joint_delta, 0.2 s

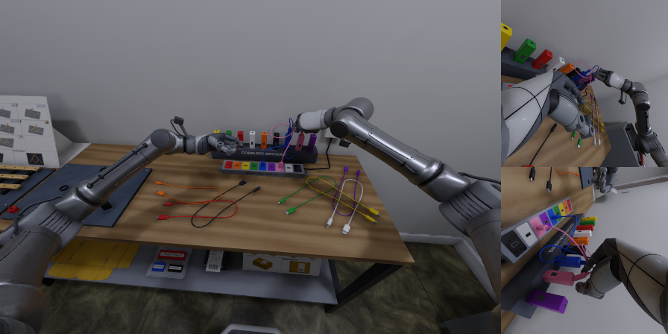R joints 56 48 -45 96 66 -45 -51, 804 -157 160, 72 0 -69, 3 100 4, 9, tips 16 33 134, 17 68 135, 6 47 80, -11 43 71. L joints 38 50 -29 108 108 -42 59, 625 79 193, -36 -93 -7, -91 33 27, 15, tips 16 -29 122, 18 -73 123, 7 -47 80, -11 -43 71. Torso joints 652. Base. Head 4 42. Camera 139 6 557, 74 5 -68, 7 -100 0

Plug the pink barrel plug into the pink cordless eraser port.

R501502501508496496508501t500499500i500501500m500501500r500500500 L500500500500500500500499t500500500i500500500m500500500r500500500 B500500500 E500500
